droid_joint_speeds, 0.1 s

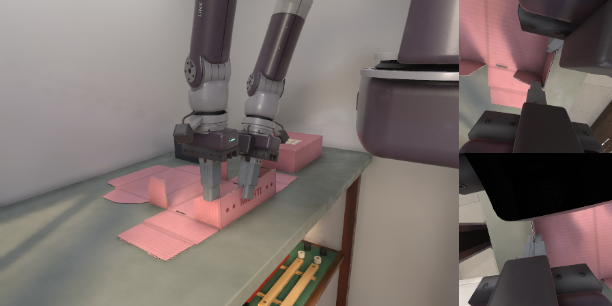R joints -17 24 72 66 60 22 -128, 380 -13 48, 0 34 -94, 100 -2 0, 3. L joints -19 37 36 91 0 16 -72, 402 73 73, -1 0 -100, -100 1 1, 0. Torso joints 837. Base. Camera 43 534 318, 54 -79 -28, -83 -56 -1

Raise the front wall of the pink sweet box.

[0.00, 0.06, 0.04, -0.08, 0.04, -0.01, -0.04, 0.99, 0.06, -0.17, -0.17, 0.01, 0.06, 0.37, -0.06, 0.72, 0.000, 0.000, 0.000, 0.00]
